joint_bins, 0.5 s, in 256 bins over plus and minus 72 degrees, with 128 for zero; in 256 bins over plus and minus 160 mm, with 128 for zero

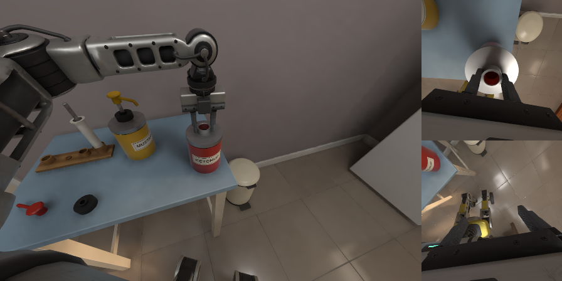R joints 141 59 -84 122 -38 114 -108, 231 -219 375, 0 0 -100, 6 -100 0, 110. L joints 100 32 -92 97 -81 92 -95, 449 108 170, 0 0 -100, 34 -94 0, 41. Torso joints 386. Base. Camera 120 17 443, 70 15 -70, 21 -98 0

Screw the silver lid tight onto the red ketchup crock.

128 128 128 128 128 128 128 255 125 128 131 128 126 129 82 65 128 128 128 128
